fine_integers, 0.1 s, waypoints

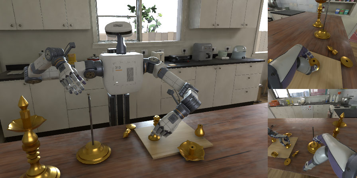R 440 -287 269, 10 63 -77, 99 -16 0, 96, tips 15 -12 123, 21 106 124, 4 106 125, -13 107 122, -28 104 102. L 589 26 44, -48 -38 -79, -63 78 0, 14, tips 15 -26 124, 15 -68 125, 6 -44 70, -10 -40 62, -21 -40 56. Base. Camera 1337 -302 505, -92 28 -29, 29 96 -2
44016,-28659,26900,-19836,-16828,-7180,9600,1497,-1206,12306,2110,10566,12424,396,10633,12532,-1254,10668,12163,-2812,10436,10223,58874,2595,4437,8312,-23578,2829,1415,1517,-2645,12430,1498,-6757,12518,643,-4363,6966,-993,-4018,6166,-2106,-3997,5568,0,0,0

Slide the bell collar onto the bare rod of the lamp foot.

43956,-28701,26866,-19889,-16956,-7105,9600,1492,-1200,12307,2112,10562,12425,393,10631,12533,-1256,10666,12164,-2813,10435,10224,58934,2634,4476,8395,-23551,2843,0,1617,-4045,12130,1706,-5357,12123,658,-4364,6571,-995,-4020,5955,-2128,-4094,5299,2,-83,-2
